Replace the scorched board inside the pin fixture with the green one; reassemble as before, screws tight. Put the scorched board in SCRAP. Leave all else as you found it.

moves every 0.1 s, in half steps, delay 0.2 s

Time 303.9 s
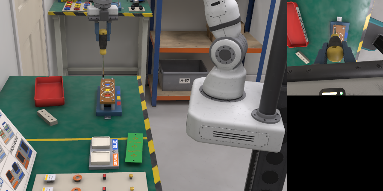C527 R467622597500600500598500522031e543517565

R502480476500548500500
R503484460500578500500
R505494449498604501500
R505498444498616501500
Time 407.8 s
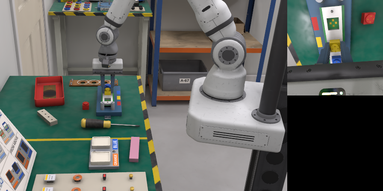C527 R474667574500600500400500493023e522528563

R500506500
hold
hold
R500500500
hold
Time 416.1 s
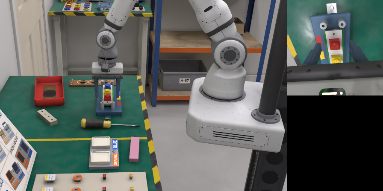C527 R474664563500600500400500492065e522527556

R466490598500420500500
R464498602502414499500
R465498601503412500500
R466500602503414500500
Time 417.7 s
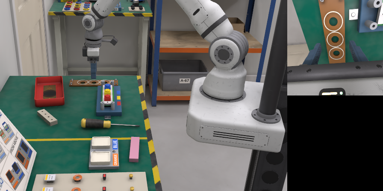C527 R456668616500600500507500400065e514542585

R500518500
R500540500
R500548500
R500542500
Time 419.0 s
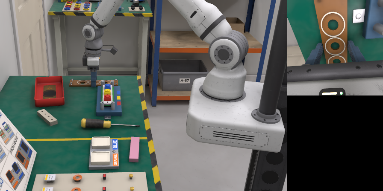C527 R456678616500600500507500400058e509548587

R500500500500500500493
R500496500
R500472500
R502440499
R504412495500504500500
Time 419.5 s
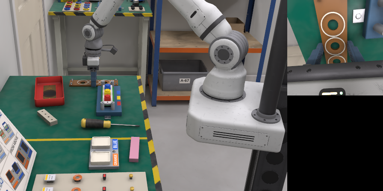C527 R456678616500600500507500400055e509548587

R506402488500514500500
R519430458500544500500
R532466426500578500500
R540490406498598501500
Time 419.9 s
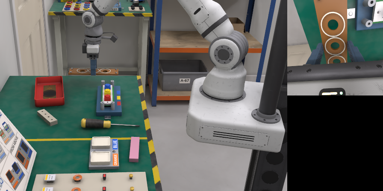C527 R456662615500600500502500400055e516538583

R541498405498602501500
R541500407497602500500
R540500406497602500500
R539500406497602500500
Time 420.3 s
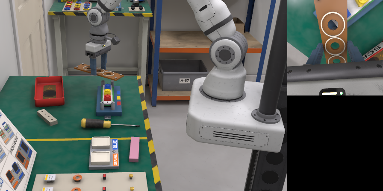C527 R464657598499600501441500419055e523530573

R539504411498596501500
R526522441500566500500
R511540474499530498500
R502534496
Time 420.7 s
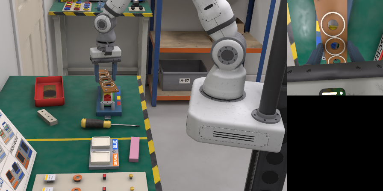C527 R472658578499600501402500480055e528524563

R500512500498502501500
hold
hold
hold
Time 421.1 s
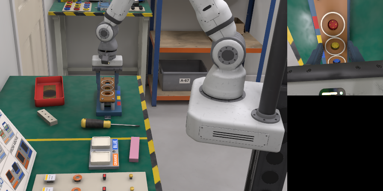C527 R474664574500600500400500493055e524527562

hold
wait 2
R500500500
R500502500
R500506500
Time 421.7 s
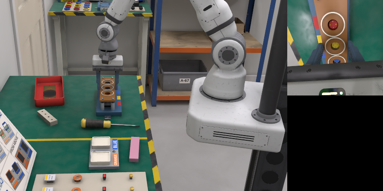C527 R473664574500600500400500493055e524526562

R500510500
R502510499
R502508499
hold
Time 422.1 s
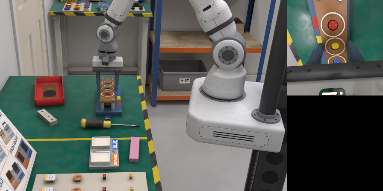C527 R473665574499600500400499493055e523527563

R500500500
hold
hold
hold
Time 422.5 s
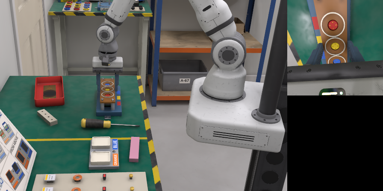C527 R473665574500600500400500493055e523527563

hold
hold
R502498499500500500511
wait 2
R500500500
R500490500
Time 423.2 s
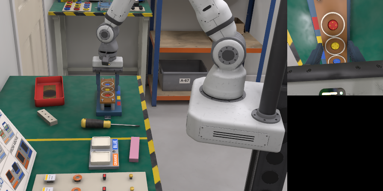C527 R474665574500600500400500493062e523527563

R500462500
R497442490497490500500
R489450458485466496500
R480472430474442492500
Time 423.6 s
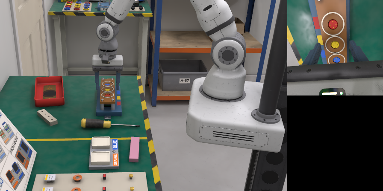C527 R473662574500600500400500493066e526525562

R475496416469428488500
R477510412468424484500
R480516413469424478500
R481516414471422474500
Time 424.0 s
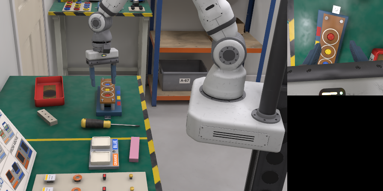C527 R470655562507599485409501458066e525525559

R481516417477422472500
R480514420482424469500
R483514423487424465500
R483512430491428467500
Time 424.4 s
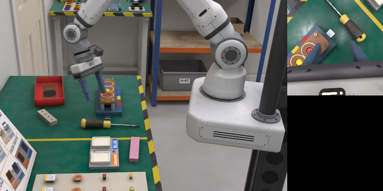C527 R466658544536591478447500415066e510537553

R485510444495440474500
R489506458497456480500
R494502479499478488500
hold
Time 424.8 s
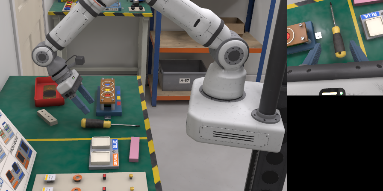C527 R462660529563578498497500400066e496554539

hold
hold
R511530504501504502480
R519560508501506502500
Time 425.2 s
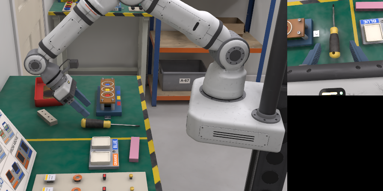C527 R461661526567574504507500400066e494558535

R518568507
R508556504500502500500
R504532502500502500500
R501512502
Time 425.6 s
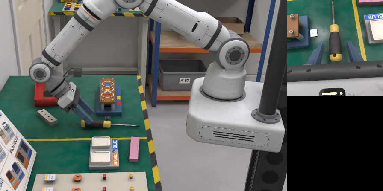C527 R464670527566575503504500400049e492561536

hold
hold
hold
R500502500
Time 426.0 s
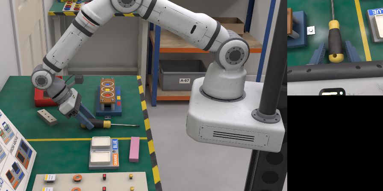C527 R464675528567575502503500400046e490564536

R500506500
R500510500
R500510500
R500510500
R500500500
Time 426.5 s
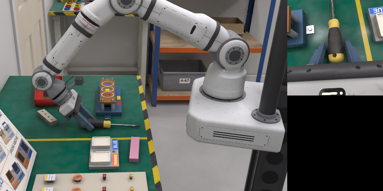C527 R464676528567575502503500400046e490565536

hold
hold
hold
hold
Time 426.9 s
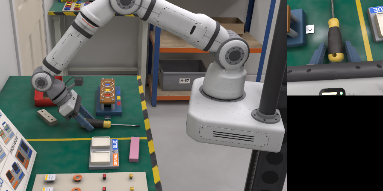C527 R464677528567575502503500400046e490565536

hold
R502498499
R502496499
hold
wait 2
